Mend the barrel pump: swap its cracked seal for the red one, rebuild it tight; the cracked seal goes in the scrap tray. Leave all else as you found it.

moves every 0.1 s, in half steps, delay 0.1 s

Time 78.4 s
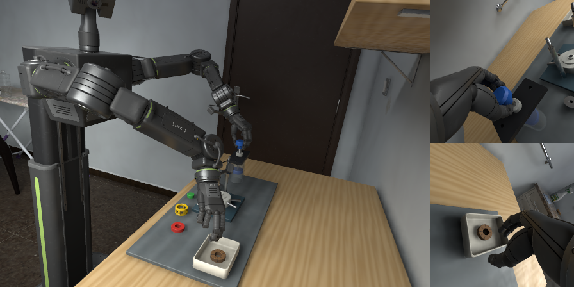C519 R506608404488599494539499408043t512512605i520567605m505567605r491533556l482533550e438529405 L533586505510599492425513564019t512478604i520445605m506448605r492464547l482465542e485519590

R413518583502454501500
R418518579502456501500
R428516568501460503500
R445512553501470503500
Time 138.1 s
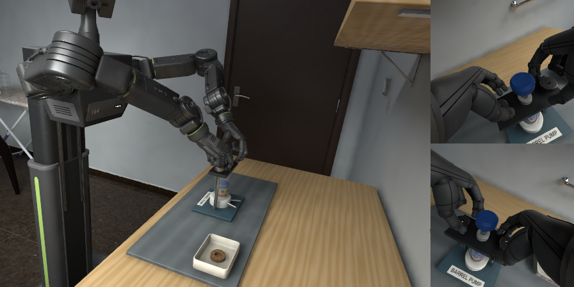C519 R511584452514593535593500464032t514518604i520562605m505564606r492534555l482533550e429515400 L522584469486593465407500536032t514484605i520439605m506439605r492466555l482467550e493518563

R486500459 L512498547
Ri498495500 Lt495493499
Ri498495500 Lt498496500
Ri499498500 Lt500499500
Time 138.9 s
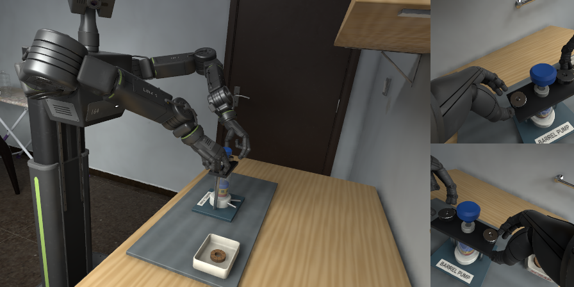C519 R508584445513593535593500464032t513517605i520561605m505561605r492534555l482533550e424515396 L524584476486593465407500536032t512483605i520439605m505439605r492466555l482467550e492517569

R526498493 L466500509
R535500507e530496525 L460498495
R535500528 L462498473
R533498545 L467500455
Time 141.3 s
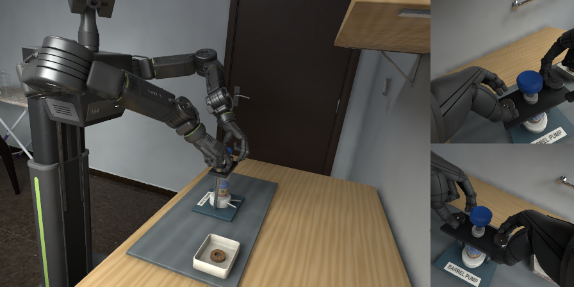C519 R509584449514593535593500464035t513518604i521566606m506565606r492534555l482533550e427517397 L523584471486593465407500536038t518489605i520439605m506439605r492466555l482467550e492518564

R523500469i499493500 L472498540t493491499
R539498498i499495500 L457500509e497496510
R540498523i500499500m500501500 L459500479t500499500e503496481
R533498540 L466500457t501501500e506494458
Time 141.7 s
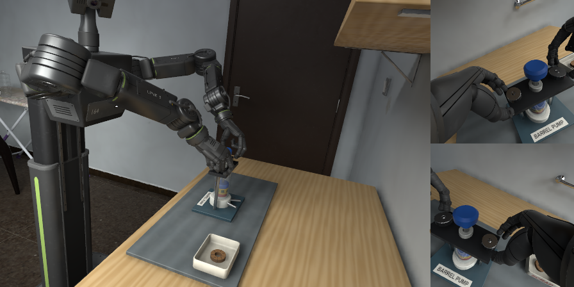C519 R512584445513593535593500464031t513517604i520561606m505561605r492534555l482533550e426517397 L520584476487593465407500536031t511482604i520438605m506438605r492466555l482467550e491518570

R524498549 L472500447
R497498548t504506500 L494500452m500501500
R471498539t507510500 L520498466m500505499
R457500509 L539498495m500504499
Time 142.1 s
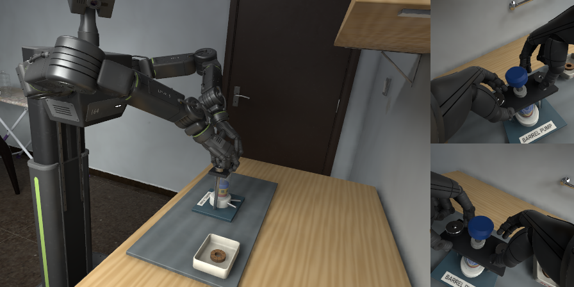C519 R515584452513593535593500464034t512515605i520561605m505562605r492534555l482533550e431517401 L518584468486593465407500536033t512483604i520438605m506437605r492466555l482467550e492517564

R457498479t501501500e468496474 L538498522m500501500
R463498458t499499500 L531498544
R472500454m500497500 L525498552
R494500468m500494499 L505498537t496494500
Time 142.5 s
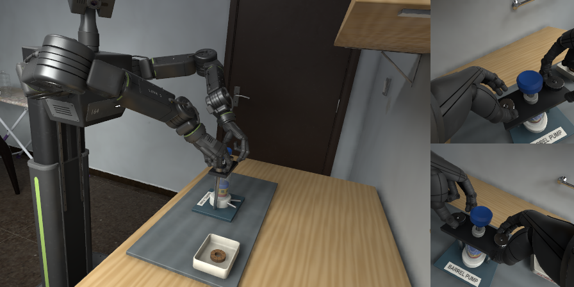C519 R509584449514593535593500464036t513518604i522566606m505566606r492534555l482533550e427517398 L523584471486593465407500536038t516489605i520439605m505439605r492466555l482467550e492518564

R516500490497498501500 L482498513503496499500t495490499
R524500510484482505500i498493499m500499500 L469500490514480494500t498493499e502484462
R520500522473466508500i499496499 L470500480527466492500t500498500e502472424
R510500519474466507500i500499500m500501500 L480500483525466491500t501501500
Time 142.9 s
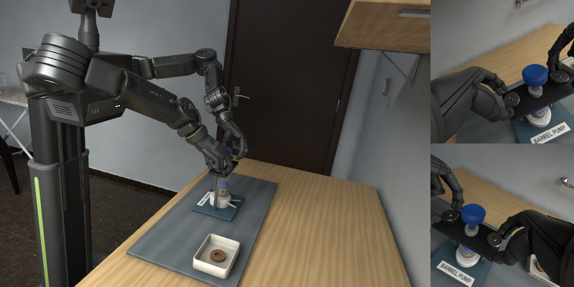C519 R511585447511594532595500469031t513517604i519561605m505561605r492534555l482533550e426516397 L522585473489594468405500531030t511481604i520439605m505439605r492466555l482467550e492517567

Ri501501500 Lt501502500
R500498504
Ri500501500 L497498501
hold
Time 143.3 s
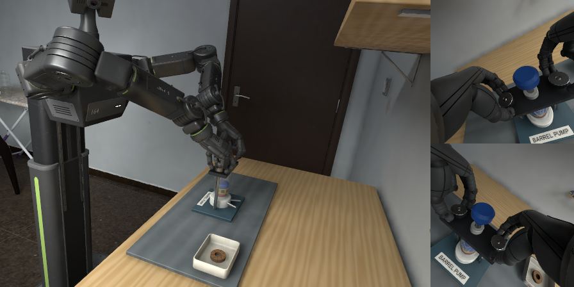C519 R512585449505597524598500481031t513517604i520561605m505562605r492534555l482533550e430513401 L520585472496597476402501519032t512483604i520439605m505439605r492466555l482467550e492514558

hold
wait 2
Rt500505500i500496500m500495500 Lt501495500i500505500m500505500
hold
Rt500505500i500496500m500495500 Lt500496500i500506500m500505500
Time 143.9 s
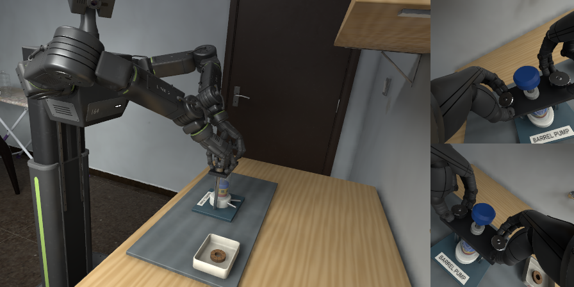C519 R512585449505597524598500481030t513518604i520560605m505561605r492534555l482533550e430513402 L520585472496597476402501519030t512482604i520440605m505440605r492466555l482467550e492514558

Rt500499500i500496500m500495500 Lt500496500i500505500m500505500
Rt500501500i500498500m500498500 Lt500496499i499503499m500503499
Rt501511497i499497499m500497498l501500499 Lt501485496i499507498m499507497r500500498l500500498
Rt502522493i499493497m499493496r500500497l501500498 Lt502476492i498511496m499511495
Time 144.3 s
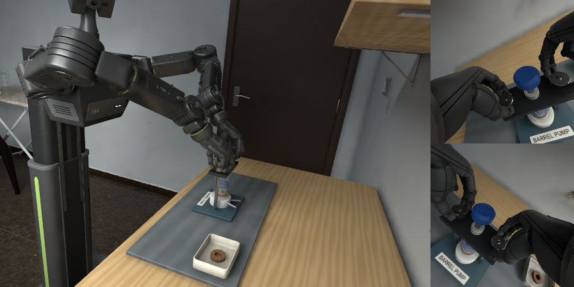C519 R512585449505597524598500481024t513519605i520556605m505556605r492534555l482533550e430513402 L520585472496597476402501519022t513479604i520444606m506444606r492466555l482467550e492514558

Rt502528489i499489496m499489495 Lt503475491i498512496m499511495r500500497l501500498
R497498501500518500500t502526491l500500498 L499498502500518500500t503474491i498513496m500513495l501499498
R497498501500548500500t502525491i498489497r500500498l500500498e518496518 L502500501502548501500r500500498
R496498503500578500500m500489496r500500498 L502500501502578501500r500500498l500500498
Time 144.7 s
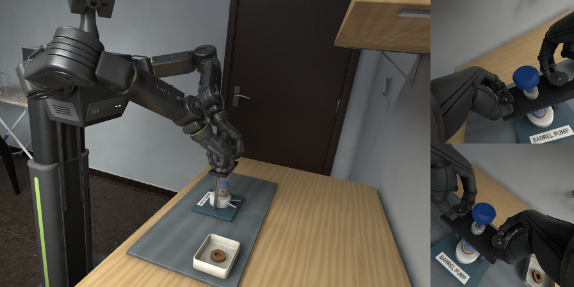C519 R511585449505597524598500479020t513523604i520555604m505555604r492534552l482533548e430513402 L520585472495597476402500521020t513477604i520445605m505444605r492466553l482467547e492514558

R496498503500596500500r500500498l500500498 L502500501502596501500t501475490r500500498l500500498
R495498502498602499500m500488495r500500498e551496558 L501498498498602499500
R495498502498602499500 L502498496496602498500t497476490i498514495r500500498l500500498
R495498502498588499500t507525491m499487495r500500498l500501498e550490569 L500498496494588499500
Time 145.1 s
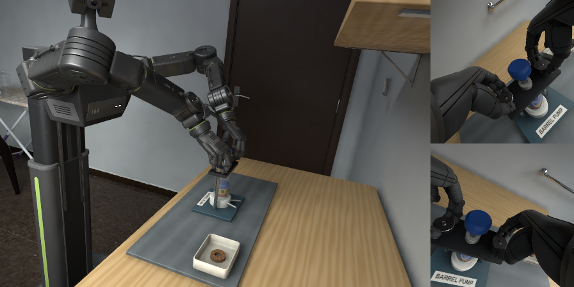C519 R512585449513597520583501444019t510523604i520555605m505556605r492534550l482533546e436512407 L520585472486597482418498557019t517476604i520445605m505445605r492466550l482466545e492515563

R496498500498560499500 L499498497496558500500t495476490r500499498l500499499
hold
Rt511524491r499501499l500501499 Lt492476490m500509496l500499499
L494496499500506500500
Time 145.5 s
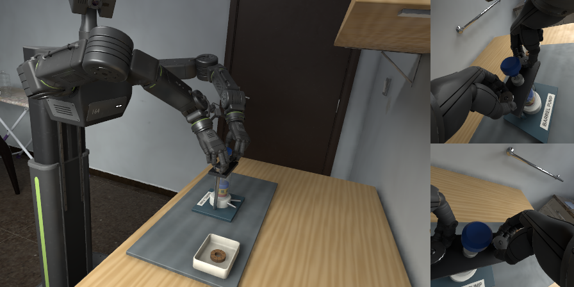C519 R512585450521597512550500413019t507524604i520554605m505557605r492534548l482534544e442511416 L521585472479597488450500587018t519477604i520445605m505447604r492465548l482465543e493523565

Lt490476491i499513496m500509497r500499499
Rt510525490i498488496m500490495r500501499
hold
Rt505514496i499493498m500495498 Lt495486496i498507498m500506498
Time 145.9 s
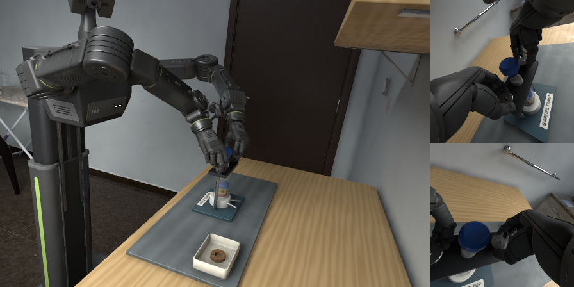C519 R511585449521597511548500412018t510524604i520555605m504554604r491535548l482535543e442511416 L521585472479597488452500587018t517477604i520445605m505446605r492465547l482465543e493523565

Rt500501500i500499500m500499500r500499501 Lt500499500i499500500m500501500
Rt500499500i500501500m500501500 Lt501501500i500499500m500499500
R499498502t500499500i500502500m500502500 L497498501t501501500i500498500
Rt501499500i500502500m500502500 L497498501500500500500t500501500i500498500m500498500
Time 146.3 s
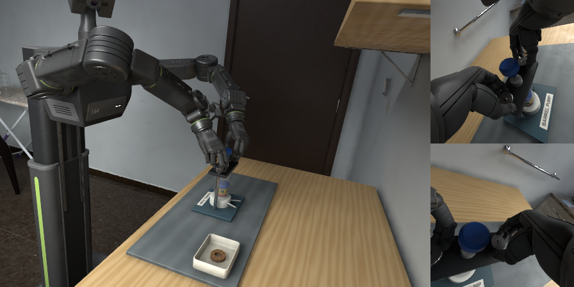C519 R511585449521597511548500412022t509521604i520557605m504555604r492534548l482535543e442511416 L521585472479597488452500588022t518479605i520444605m504445605r492464547l482465543e493523565

Rt501498500i500503500m500503500 Lt500502500i500497500
Rt502492500i500508500m500509500r500500502l500500501 Lt498508499i500493500m500492499r500502502l500500501
Rt502491500i500508500m501511500r500501504l500500503 Lt496509500i500491500m501490500r500502505l500502504
Rt502494500m501507500r500500504l500499503 Ll500501503
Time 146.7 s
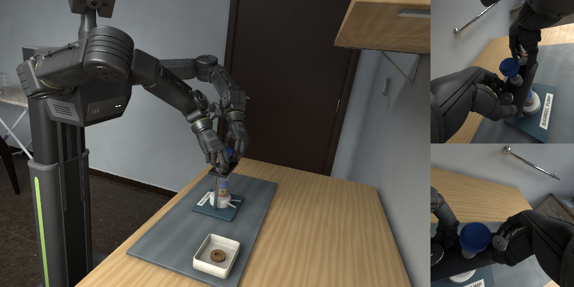C519 R511585449521597511548500412033t510516604i520563605m504562605r492534549l482535544e442511416 L521585472479597488452500588032t517484604i520438605m505439605r492466548l482465543e493523565

Rl501498505 Lt497503500l501501505
Rt501499500r500500502l501498503 Lr500500502
Rr500500502l501499502 Ll500501503
Rl500500501 Lt499500500r500500502
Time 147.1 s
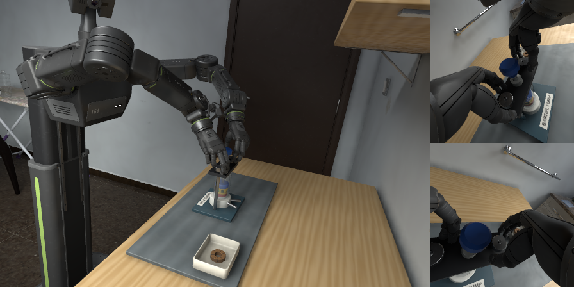C519 R511585449521597511548500412041t512512604i520566605m505566605r492534553l482533549e442511416 L521585472479597488452500588042t513488604i520433605m505434605r492466553l482467549e493523565

Rr500500502l500500501 L497498501l500500501
R498488499501494498500l500500501 L497490501500494500500r500500502
R498472499501484498500 L497472501500484500500
R495454497500472500500 L497454505500472500500
R486442493500462500500e460468465 L493442514500464500500e484432510
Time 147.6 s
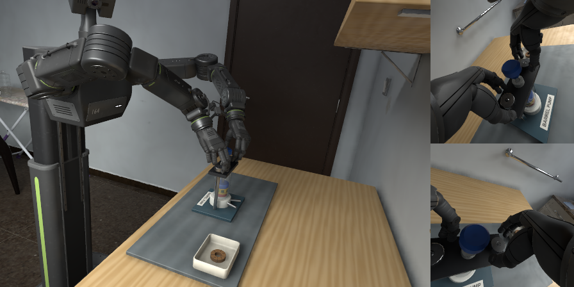C519 R512583449521597512552500415042t512512604i520566605m505566605r492534555l482533550e441510415 L521583472479597487448500585042t513488605i520433605m505434605r492467555l482467550e493522566

R473434479500458500500e441464449 L489434533500458500500
R450430462500456500500e416464431 L484430560500456500500
R430428448500454500500e393470416 L480428585500454500500
R419428439500454500500e377480412 L476428598500454500500e455454589
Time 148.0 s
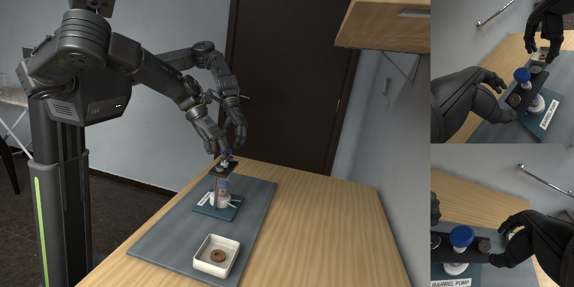C519 R507573445517597517570500429042t512512604i520566605m505566605r492534555l482533550e432504408 L520572478483597483430500571042t513488605i520433605m505434605r492466555l482467550e490510570

R420432442500456500500e377490420 L476432598500456500500e459478591
R431442450500462500500e391500436 L479442586500462500500
R450456462500472500500e420504455 L486458565502472501500
R471474478e452504475 L491476538502484501500
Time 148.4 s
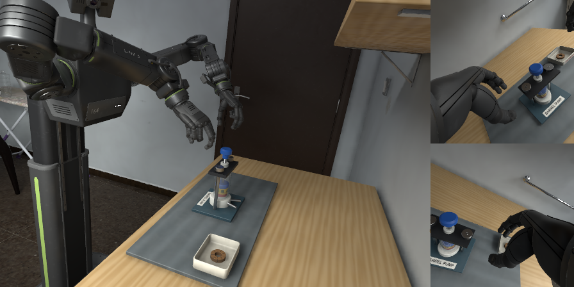C519 R495562437514597520585499447042t512512604i520566605m505566605r492534555l482533550e413502395 L517562492488597479415501553042t513488605i520433605m505434605r492466555l482467550e482504584

Re479502489 L495488518502492501500
hold
hold
R497500501 L497498501
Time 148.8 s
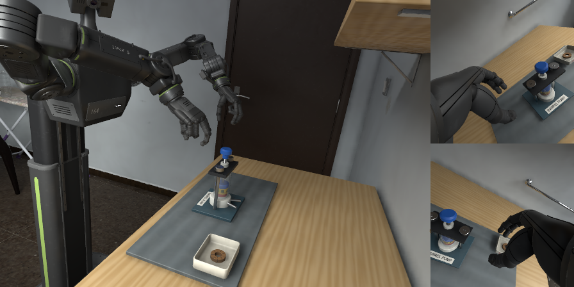C519 R493560435512597521587499451042t512512604i520566605m505566605r492534555l482533550e407502392 L516560495488597479413500549042t513488605i520433605m505434605r492466555l482467550e480504588

L497498501
hold
hold
hold
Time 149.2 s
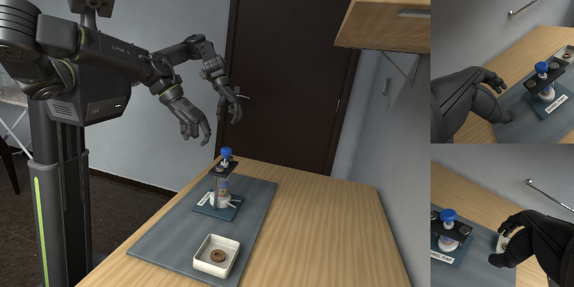C519 R492560435512597521587499451042t512512604i520566605m505566605r492534555l482533550e407502392 L516560495488597479413500549042t513488605i520433605m505434605r492466555l482467550e480504588

hold
R497498501
hold
hold
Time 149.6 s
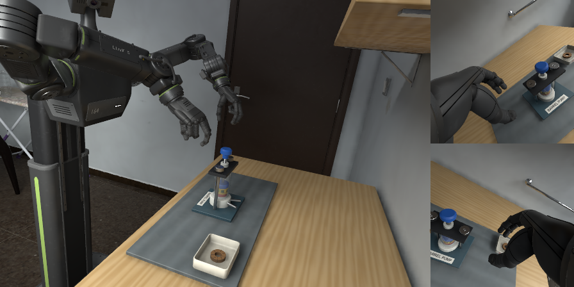C519 R492560435512597521587500451042t512512604i520566605m505566605r492534555l482533550e407502392 L516560495488597479413500549042t513488605i520433605m505434605r492466555l482467550e480504588

done
